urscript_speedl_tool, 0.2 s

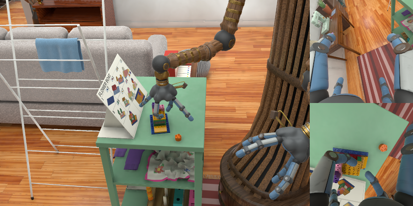R -19 1012 1357, 1 100 -2, -53 -1 -85, 40, tips 0 -30 163, 147 0 157, 0 30 162, -143 0 160. L 287 826 789, -75 65 -7, -16 -8 98, 195, tips 0 110 179, 110 0 179, 0 -110 179, -110 0 179. Base. Camera 1869, -4 57 82, 100 7 0

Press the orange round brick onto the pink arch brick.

speedl(in_tool([0.101, 0.040, 0.034, 0.02, 0.01, -0.73]), a=5) # right
rq_move(203) # right
set_thumb([0.000, 0.000, 0.000]) # right
set_index([0.000, 0.000, 0.000]) # right
set_middle([0.000, 0.000, 0.000]) # right
set_ring([-0.008, 0.000, -0.006]) # right
speedl(in_tool([0.000, 0.000, 0.000, 0.00, 0.00, 0.00]), a=5) # left
rq_move(0) # left
set_thumb([0.000, 0.000, 0.000]) # left
set_index([0.000, 0.000, 0.000]) # left
set_middle([0.000, 0.000, 0.000]) # left
set_ring([0.000, 0.000, 0.000]) # left
set_base([0.000, 0.000, 0.00])
